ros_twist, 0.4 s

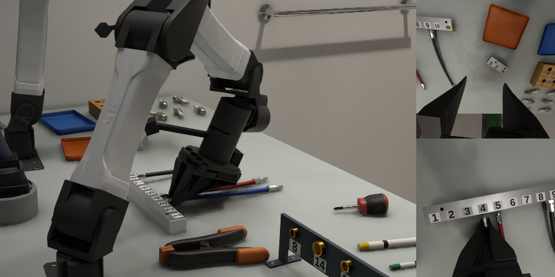R 270 -71 819, -35 10 -93, -10 98 15, 10. L 311 242 955, 0 2 -100, 4 100 2, 75. Camera -97 -1124 1278, 36 88 -30, 93 -37 2

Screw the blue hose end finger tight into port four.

right_twist: {linear: {x: 0.003, y: 0.011, z: 0.005}, angular: {x: -0.89, y: -0.16, z: -0.03}}
right_gripper: {position: 0.025}
left_twist: {linear: {x: 0.000, y: 0.000, z: 0.000}, angular: {x: 0.00, y: 0.00, z: 0.00}}
left_gripper: {position: 0.075}
